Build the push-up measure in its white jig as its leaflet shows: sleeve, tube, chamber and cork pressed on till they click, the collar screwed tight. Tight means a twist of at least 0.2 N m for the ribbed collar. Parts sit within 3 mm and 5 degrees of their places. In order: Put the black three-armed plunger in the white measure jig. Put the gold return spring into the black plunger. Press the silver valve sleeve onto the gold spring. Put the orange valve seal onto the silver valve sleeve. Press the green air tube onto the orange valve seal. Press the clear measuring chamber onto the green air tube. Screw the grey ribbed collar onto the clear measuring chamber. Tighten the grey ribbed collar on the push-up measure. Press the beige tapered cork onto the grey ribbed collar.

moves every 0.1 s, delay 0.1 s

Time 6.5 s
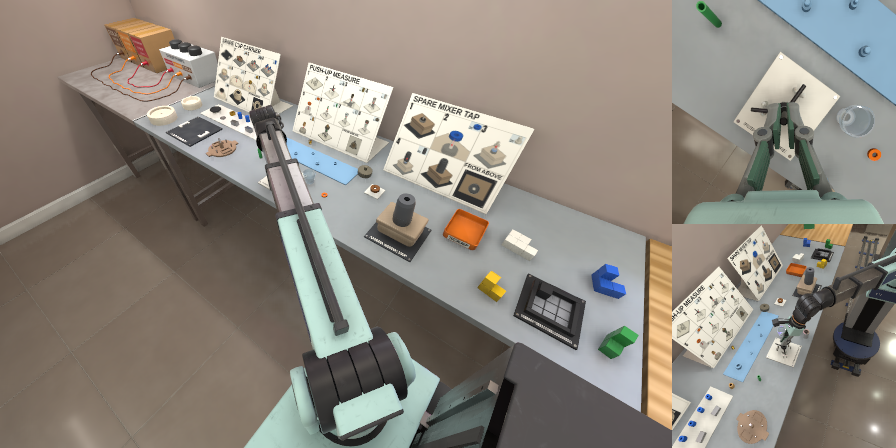C549 R449662471499590543600500502006e457613423

hold
hold
R500503500
R500506499
R500510499
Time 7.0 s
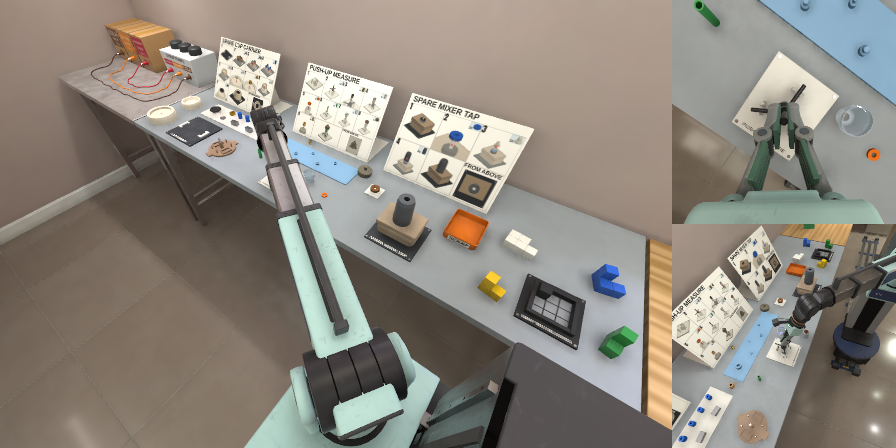C549 R449663470499590543600500502006e457614423

R500512499
R499513500
R499512500
R500511500
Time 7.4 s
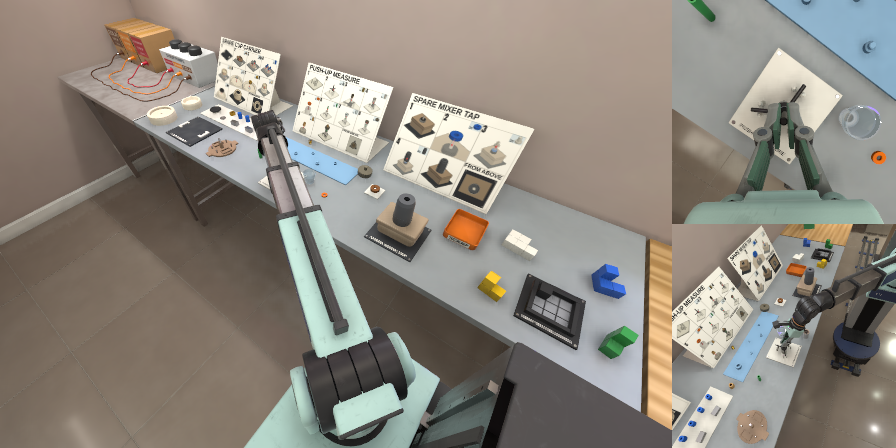C549 R449667470499590543600500502006e457617422

R500509500
R500507500
hold
hold
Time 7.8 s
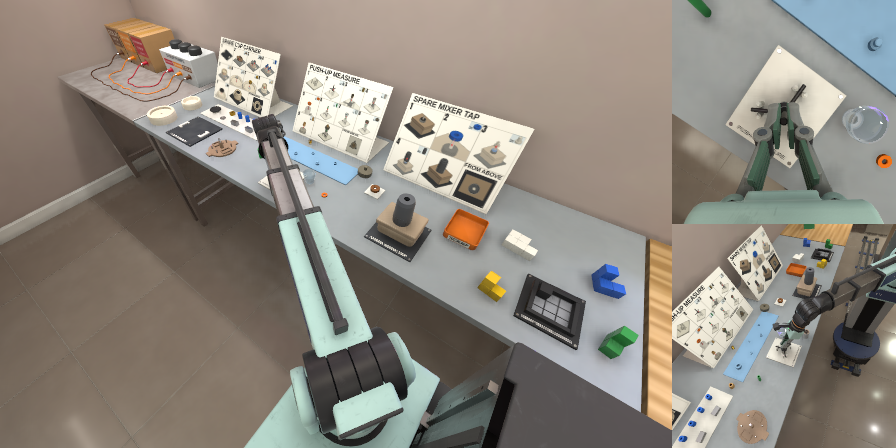C549 R449669470499590543600500502006e457619422

R500500500
hold
hold
R500500500500500500516
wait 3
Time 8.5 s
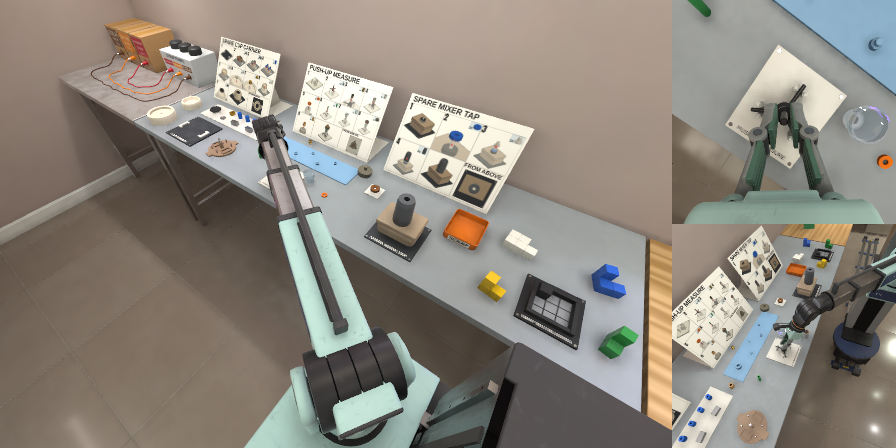C549 R449669470499590543600500502022e457619422

R500495500
R500485500
R500476500
R500471500
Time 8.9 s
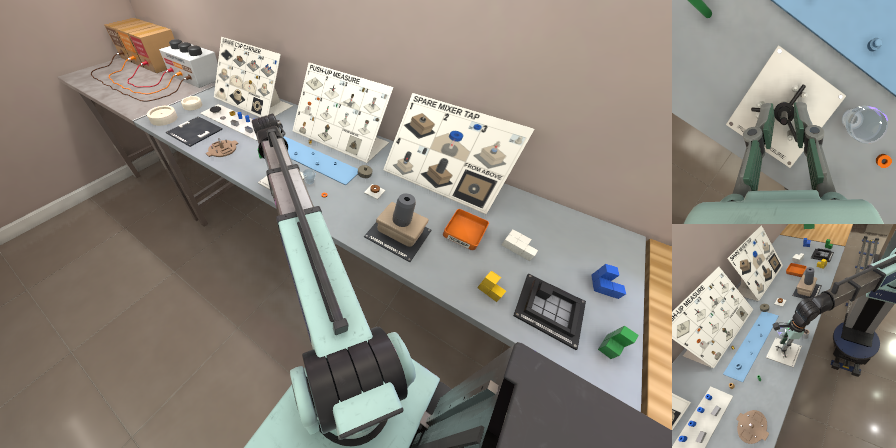C549 R449667470499590543600500502022e457616422

R500474500
hold
R500492500
hold
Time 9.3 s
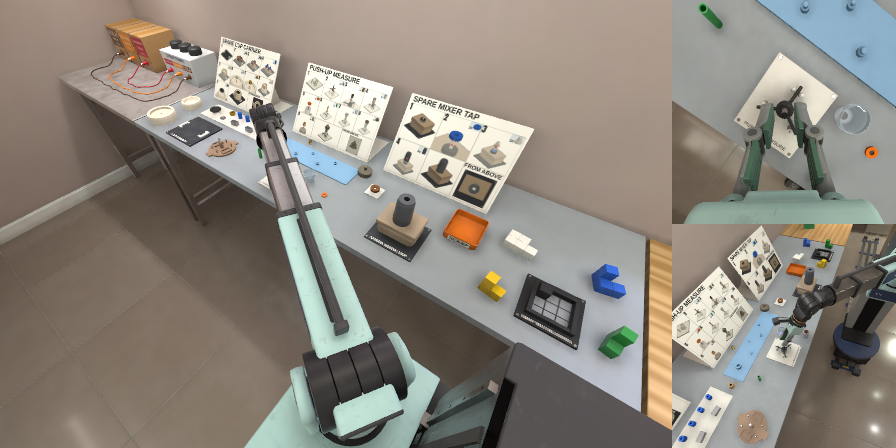C549 R449660470499590543600500502022e457611422

hold
hold
hold
R506502515500501500515
R512505531
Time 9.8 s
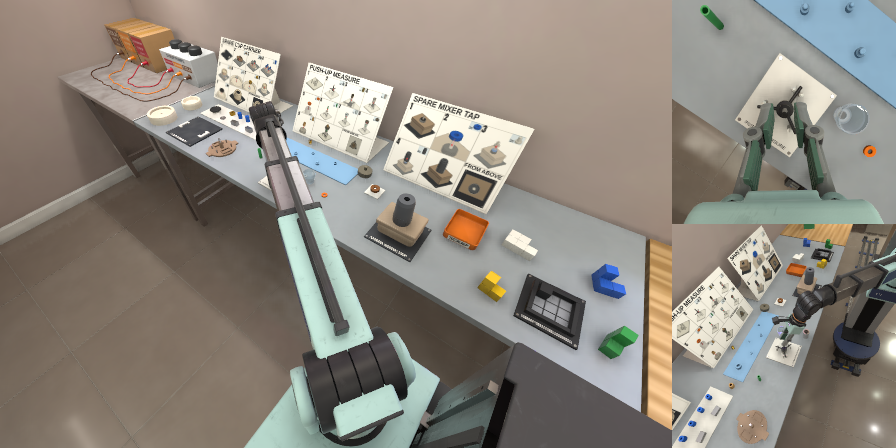C549 R449659470499590543600500502022e457610423

R519508549501503500500
R522510559501503500500
R524511563501504500500
R525512566501504500500
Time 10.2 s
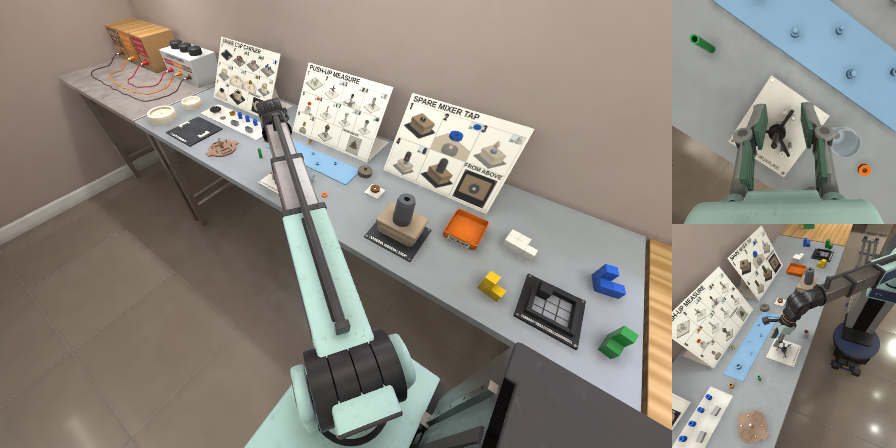C549 R454661485501590544600500499037e462613438

R525511566501505500500
R526511567501505500500
R526511567501505500500
R526512566502504500500
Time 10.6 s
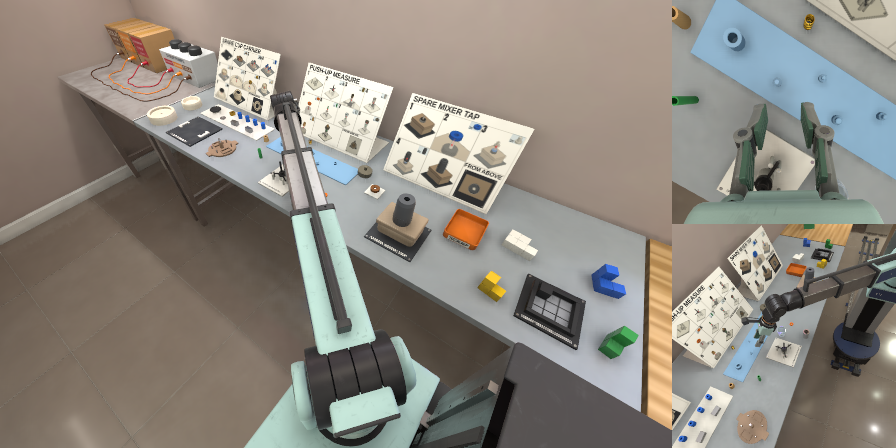C549 R462665505503590544600500494037e467616459

R524514564502504500500
R522516559501504500500
R517521548501503500500
R513524535
